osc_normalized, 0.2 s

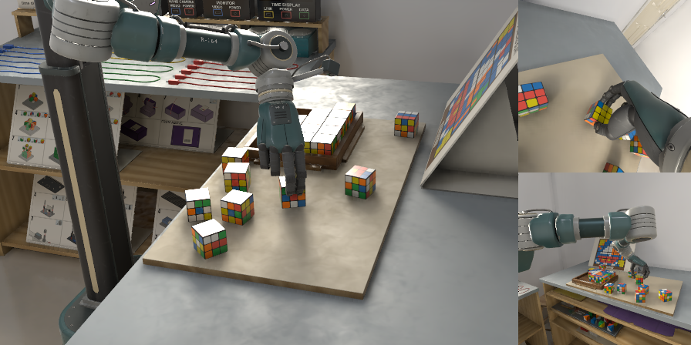R 560 -320 67, 0 0 -100, 45 -89 0, 38, tips 15 20 124, 24 73 125, 7 73 125, -10 40 63, -21 40 57. Base. Camera 942 -1360 657, -35 82 -46, 93 36 -6

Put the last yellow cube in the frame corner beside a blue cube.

[0.001, 0.004, 0.175, 0.001, 0.000, 0.013, 0.52, 0.000, 0.000, 0.000, 0.003, -0.010, 0.003, 0.000, -0.006, 0.001, 0.000, 0.000, -0.008, 0.000, -0.003, -0.008, 0.000, 0.000, 0.000]
